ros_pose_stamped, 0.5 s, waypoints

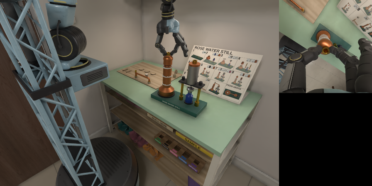R 492 -258 1056, 17 4 -98, 50 -86 5, 16, tips 0 -20 176, 30 99 175, 0 19 178, -30 95 176. Base. Camera -203 -708 1285, 60 61 -52, 69 -73 -5
pose: {position: {x: 0.4915, y: -0.2577, z: 1.0561}, orientation: {x: 0.961, y: 0.261, z: 0.088, w: 0.004}}
gripper: {position: 0.0164}
thumb: {thumb_x: 0.0000, thumb_y: -0.0205, thumb_z: 0.1756}
index: {index_x: 0.0303, index_y: 0.0987, index_z: 0.1751}
middle: {middle_x: 0.0000, middle_y: 0.0192, middle_z: 0.1777}
ring: {ring_x: -0.0303, ring_y: 0.0947, ring_z: 0.1759}
base: {forward: 0.0000, left: 0.0000, turn_left: 0.000}

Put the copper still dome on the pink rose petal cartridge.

pose: {position: {x: 0.4916, y: -0.2572, z: 1.0409}, orientation: {x: 0.962, y: 0.260, z: 0.085, w: -0.002}}
gripper: {position: 0.0019}
thumb: {thumb_x: 0.0000, thumb_y: -0.0117, thumb_z: 0.1727}
index: {index_x: 0.0303, index_y: 0.0992, index_z: 0.1750}
middle: {middle_x: 0.0000, middle_y: 0.0062, middle_z: 0.1733}
ring: {ring_x: -0.0303, ring_y: 0.0946, ring_z: 0.1760}
base: {forward: 0.0000, left: -0.0001, turn_left: 0.000}
